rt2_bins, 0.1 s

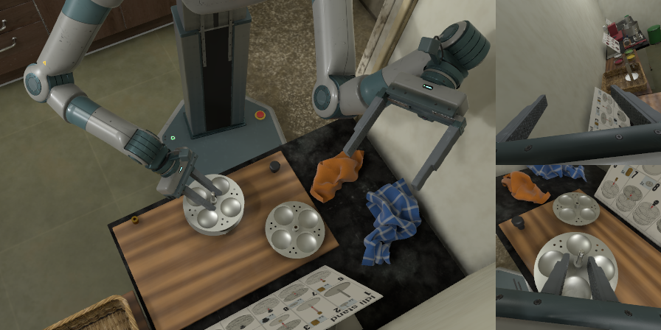R 490 -174 98, 42 54 -73, 79 -61 0, 36. L 706 78 600, 56 -77 -29, -81 -44 -40, 128. Camera 973 -290 1355, -40 17 -90, 31 95 4

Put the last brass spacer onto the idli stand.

0 126 125 130 128 128 128 183 128 128 128 128 128 128 0
